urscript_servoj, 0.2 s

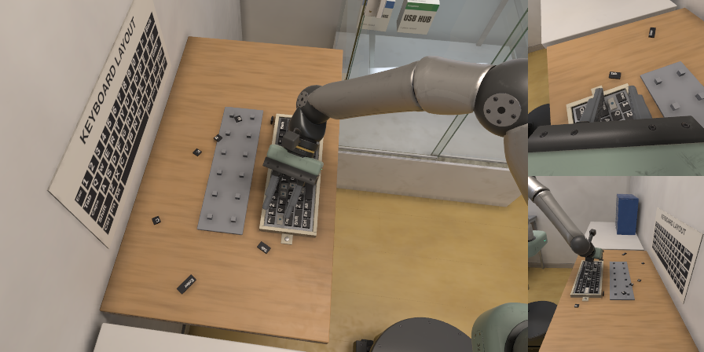R joints 55 55 19 82 34 73 48, 537 -240 904, 24 78 -58, 96 -29 0, 37. Torso joints 520. Base. Camera 514 108 1652, 7 -49 -87, -99 -13 -1
servoj([0.9629, 0.9626, 0.3364, 1.4361, 0.5984, 1.2760, 0.8292])
rq_move(170)
set_torso([0.520])
set_base([0.000, 0.000, 0.0000])

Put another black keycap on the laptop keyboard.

servoj([0.9500, 0.8970, 0.3741, 1.6224, 0.7083, 1.0581, 0.8416])
set_torso([0.521])
